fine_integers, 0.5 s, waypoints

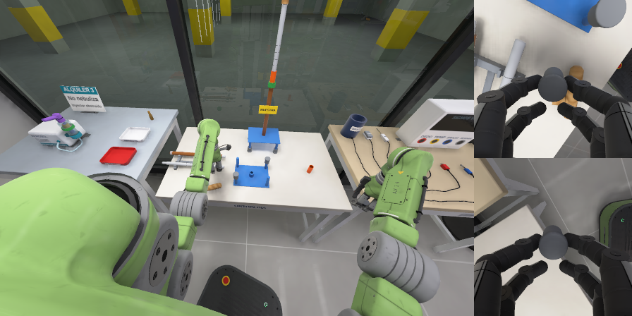R 587 -302 855, 0 0 -100, -99 14 0, 21, tips 18 -18 146, 18 19 147, -18 15 146, -18 -15 146. L 512 347 815, 0 0 -100, -72 -69 0, 21, tips 19 18 147, 18 -19 147, -18 -16 146, -18 14 146. Base. Camera 102 31 1464, 60 28 -75, 42 -91 0
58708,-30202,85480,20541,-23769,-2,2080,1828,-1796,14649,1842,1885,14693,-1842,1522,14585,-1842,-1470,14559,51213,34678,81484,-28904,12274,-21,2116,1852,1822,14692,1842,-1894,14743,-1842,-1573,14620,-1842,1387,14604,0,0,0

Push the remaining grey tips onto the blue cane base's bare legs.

58914,-30094,85401,20524,-23742,20,295,1828,-385,14140,1742,22,13969,-1842,-19,13958,-1842,72,13933,51387,34781,81323,-28926,12280,-29,588,1852,1228,14585,1842,-1113,14479,-1842,-1239,14519,-1842,1051,14505,-502,105,-229
